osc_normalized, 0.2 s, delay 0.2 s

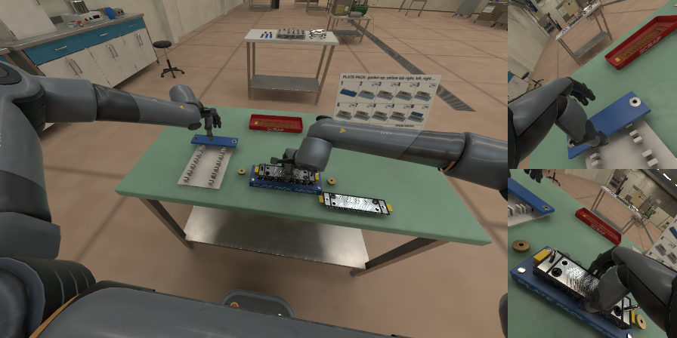R 549 -50 62, 2 10 -99, 100 3 3, 54, tips 17 9 124, 27 79 125, 6 79 125, -15 79 121. L 711 273 92, 1 -7 -100, -100 1 -1, 71, tips 17 -3 123, 28 -90 125, 6 -91 125, -17 -90 121. Base. Camera 127 11 542, 65 9 -75, 14 -99 0

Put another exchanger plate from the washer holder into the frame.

[0.003, 0.001, 0.016, 0.000, 0.000, 0.000, -0.24, -0.001, -0.019, 0.000, 0.000, 0.011, 0.001, 0.000, 0.021, 0.001, 0.000, 0.019, 0.001, 0.000, 0.000, 0.000, 0.000, 0.000, 0.000, -0.49, 0.000, 0.000, 0.000, 0.000, 0.000, 0.000, 0.000, 0.000, 0.000, 0.000, 0.000, 0.000, 0.000, 0.000, 0.000]
